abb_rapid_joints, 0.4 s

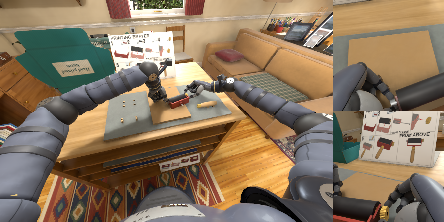R joints 62 58 -70 83 134 -40 -13, 593 -202 51, -12 75 -65, 93 31 19, 9, tips 15 29 124, 16 64 124, 7 43 72, -10 40 64, -22 39 58. L joints 81 13 -78 85 69 -83 104, 551 -73 53, -25 -49 -83, -82 -35 46, 2, tips 16 -34 124, 17 -58 124, 7 -45 63, -11 -43 56, -22 -42 51. Torso joints 617. Head -8 49. Camera 116 -11 469, 66 -9 -75, -14 -99 0
T_ROB_R: MoveAbsJ [62.4,57.8,-69.9,83.1,133.9,-39.7,-13.2], vmax, fine, tool0;
T_ROB_R: g_MoveTo 9.3;
T_ROB_R: Set_thumb [15.0,29.3,123.8];
T_ROB_R: Set_index [16.2,63.8,124.5];
T_ROB_R: Set_middle [6.6,43.3,71.7];
T_ROB_R: Set_ring [-10.0,40.3,63.5];
T_ROB_R: Set_little [-21.6,39.2,57.5];
T_ROB_L: MoveAbsJ [81.0,13.1,-78.4,84.5,68.5,-82.6,104.0], vmax, fine, tool0;
T_ROB_L: g_MoveTo 2.1;
T_ROB_L: Set_thumb [16.2,-34.1,123.9];
T_ROB_L: Set_index [16.6,-57.9,124.4];
T_ROB_L: Set_middle [6.5,-44.6,63.2];
T_ROB_L: Set_ring [-10.5,-42.9,56.4];
T_ROB_L: Set_little [-21.9,-41.9,51.4];
Set_torso [617.2];
Set_head [-8.3,48.7];

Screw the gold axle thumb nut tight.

T_ROB_R: MoveAbsJ [78.9,48.2,-82.6,69.2,123.4,-63.2,15.2], vmax, fine, tool0;
T_ROB_R: g_MoveTo 0.0;
T_ROB_R: Set_thumb [16.3,44.5,118.9];
T_ROB_R: Set_index [17.8,49.7,120.4];
T_ROB_R: Set_middle [6.6,43.3,67.9];
T_ROB_R: Set_ring [-10.0,40.2,59.2];
T_ROB_R: Set_little [-20.8,40.2,54.6];
T_ROB_L: MoveAbsJ [86.1,8.8,-98.2,103.5,29.5,-91.5,126.2], vmax, fine, tool0;
T_ROB_L: g_MoveTo 0.0;
T_ROB_L: Set_thumb [16.6,-48.5,119.2];
T_ROB_L: Set_index [18.7,-44.1,119.3];
T_ROB_L: Set_middle [6.4,-44.7,63.5];
T_ROB_L: Set_ring [-10.2,-42.7,56.5];
T_ROB_L: Set_little [-21.4,-41.4,51.8];
Set_torso [615.9];
